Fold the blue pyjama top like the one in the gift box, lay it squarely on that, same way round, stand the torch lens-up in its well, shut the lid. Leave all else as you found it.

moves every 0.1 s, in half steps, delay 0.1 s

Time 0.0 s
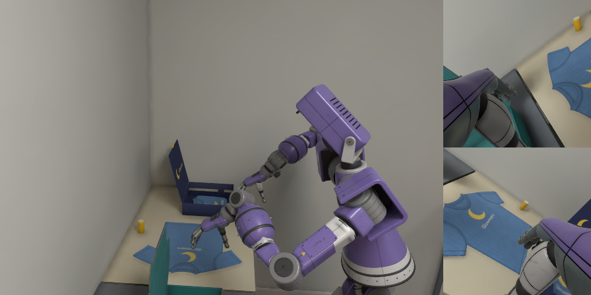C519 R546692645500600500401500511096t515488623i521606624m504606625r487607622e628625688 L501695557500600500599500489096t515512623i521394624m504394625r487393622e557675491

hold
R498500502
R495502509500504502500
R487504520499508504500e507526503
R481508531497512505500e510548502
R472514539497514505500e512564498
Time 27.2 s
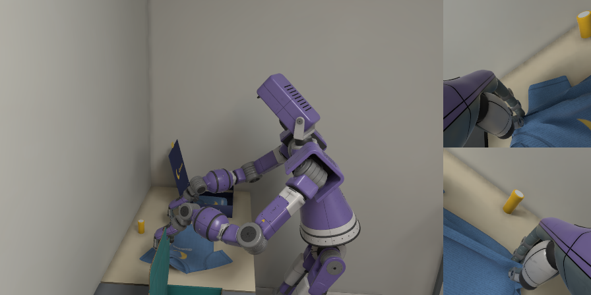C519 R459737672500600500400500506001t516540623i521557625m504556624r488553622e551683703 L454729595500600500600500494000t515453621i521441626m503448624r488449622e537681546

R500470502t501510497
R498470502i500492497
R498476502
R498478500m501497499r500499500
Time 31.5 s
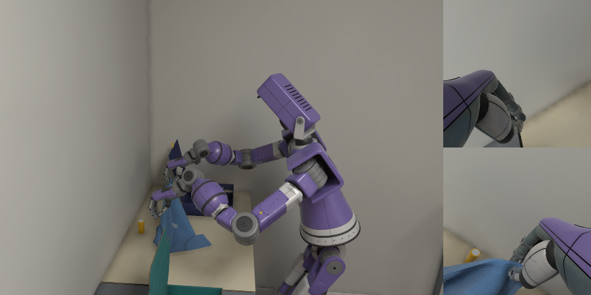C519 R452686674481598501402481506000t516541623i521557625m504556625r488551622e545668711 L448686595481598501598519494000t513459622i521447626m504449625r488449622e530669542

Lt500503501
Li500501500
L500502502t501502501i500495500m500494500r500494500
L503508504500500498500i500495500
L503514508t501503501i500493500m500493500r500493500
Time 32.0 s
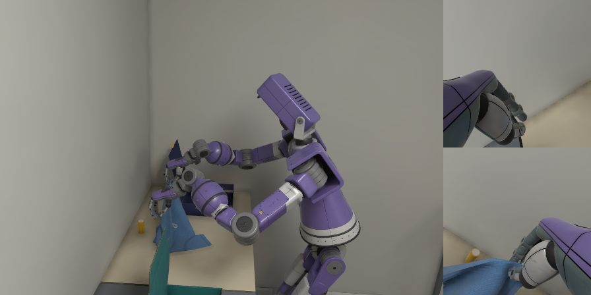C519 R452686674481598501402481506000t516541623i521557625m504556625r488551622e545668711 L448687595481598501598519494002t514463623i522447626m504446625r488446622e530669542

L504520512499500496500i500493500
L506526513499500496500t501502501i500493500m500497500r500497500
L506532515499500496500t501502501i499497499m500497500r500497500
L507536519499500494500t501503500i499498499m500497500r500496500
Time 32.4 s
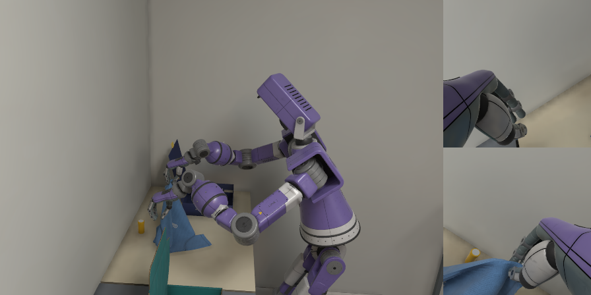C519 R452686674481598501402481506000t516541623i521557625m504556625r488551622e545668711 L449691598484599501598516494011t515466624i522439627m504441625r488441622e531671544

L507538521501500494500t500503500i500498499m500496500r500496500
L509538521501500494500m500498500
L509540521499500494500t500504500i500496500m500496500r500496500
L510542523499500492500
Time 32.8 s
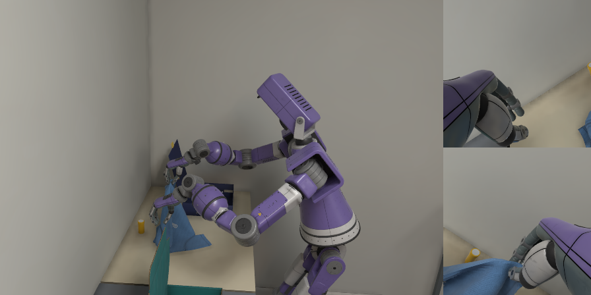C519 R452686674481598501402481506000t516541623i521557625m504556625r488551622e545668711 L451699602488599501599512494017t515469624i521437625m504437625r488436622e531674547

L508544523499500492500t500505500i500495500m500496500r500496500
L508542523501500494500t500503500i500497500
L509540521501500494500t500504500i500496500m500496500r500496500
L509540521499500494500
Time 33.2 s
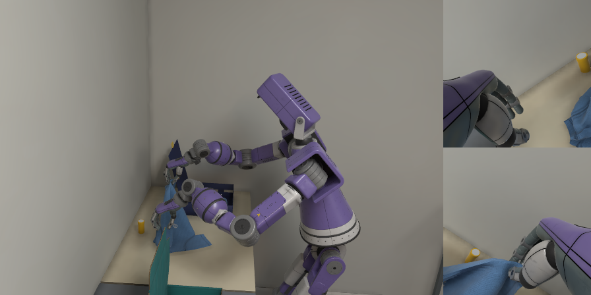C519 R452686674481598501402481506000t516541623i521557625m504556625r488551622e545668711 L452707606493600501600507494026t515474624i521433625m504433625r488432622e531677551

L509538521499500494500t500504500i500496500m500496500r500496500
L507534519499500494500
L507530517499500494500t500505500i500496500m500496500r500496500
L504526514499500496500t500503500
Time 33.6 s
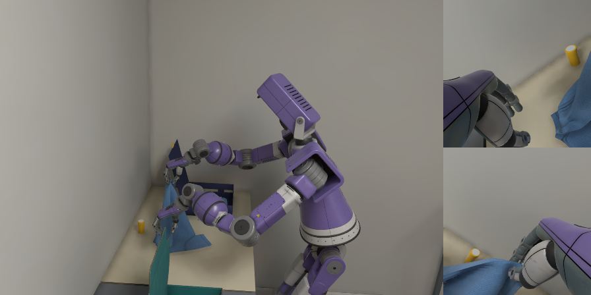C519 R452686674481598501402481506000t516541623i521557625m504556625r488551622e545668711 L454715611498600500600502494035t515478624i521428626m504428625r488428622e532680555

L504522512t500505500i500496500m500495500r500496500
L503516508500500498500i500497500r500497500
L503508504
hold
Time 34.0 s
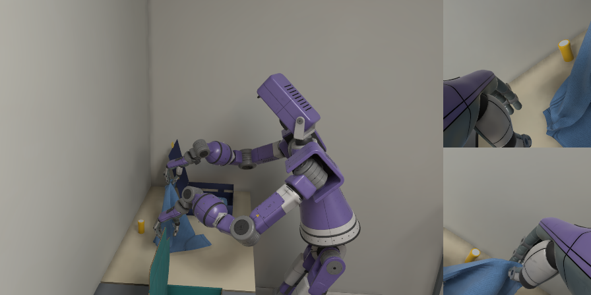C519 R452686674481598501402481506000t516541623i521557625m504556625r488551622e545668711 L455719613500600500600500494044t515483624i521424626m504423625r488423622e532681557

hold
L499506508m500501500
L497514517t500499500e496498511
L496522527
L494524529i500501500r500501500
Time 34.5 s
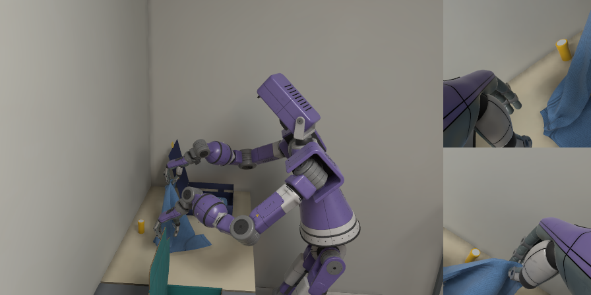C519 R452686674481598501402481506000t516541623i521557625m504556625r488551622e545668711 L455721615500600500600500494044t515483624i521424626m504424625r488423622e531681559

L495528531
L495530531
L495532531
L496532529t500499500i500501500
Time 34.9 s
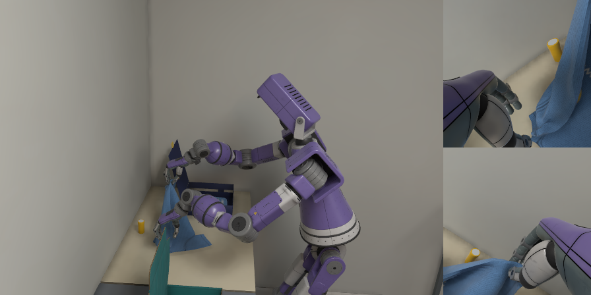C519 R452686674481598501402481506000t516541623i521557625m504556625r488551622e545668711 L454728621500600500600500494043t515482624i521424626m504424625r488424622e531682566

L498528525m500501500
L499526518
L498524510
L499522506
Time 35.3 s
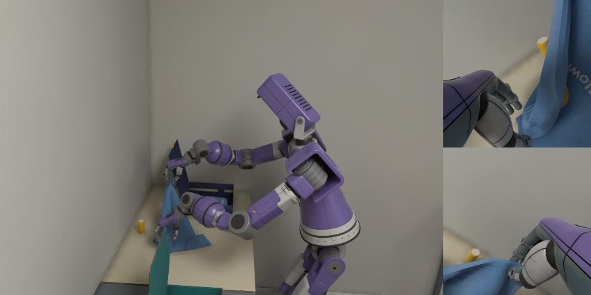C519 R452686674481598501402481506000t516541623i521557625m504556625r488551622e545668711 L453733626500600500600500494042t515482624i521425626m504424625r488424622e531683571

L499522504
L501522506
L501522506
L501520504
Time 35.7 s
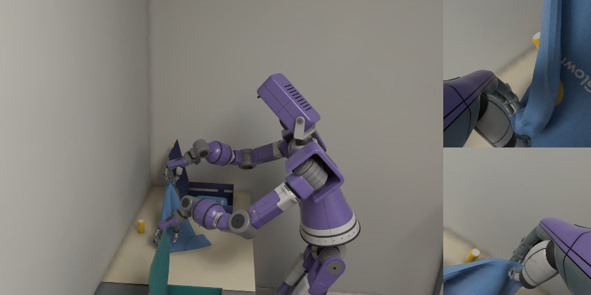C519 R452686674481598501402481506000t516541623i521557625m504556625r488551622e545668711 L453738627500600500600500494042t515482624i521425626m504425625r488424622e532683573

L500518502
L500514502
L500512502
L500510502
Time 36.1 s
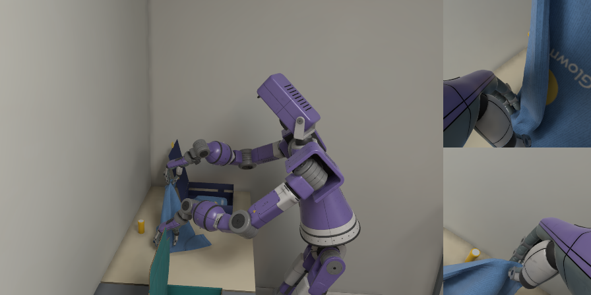C519 R452686674481598501402481506000t516541623i521557625m504556625r488551622e545668711 L453741628500600500600500494042t515482624i521425626m504425625r488424622e532684574

L500506500
hold
Li500499500
hold
